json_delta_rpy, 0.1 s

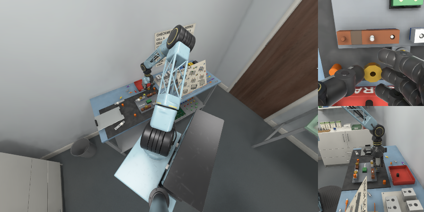R 491 -536 112, 0 0 -100, 57 82 0, 23, tips 0 -22 175, 30 18 176, 0 25 179, -30 18 177. Base. Camera -24 140 968, 28 -50 -82, -87 -49 0

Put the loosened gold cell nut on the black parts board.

{"arm": {"position": {"x": 3.4, "y": -2.7, "z": -0.8}, "rotation": {"roll": 0.1, "pitch": 0.0, "yaw": -10.2}, "grip": 0.06}}
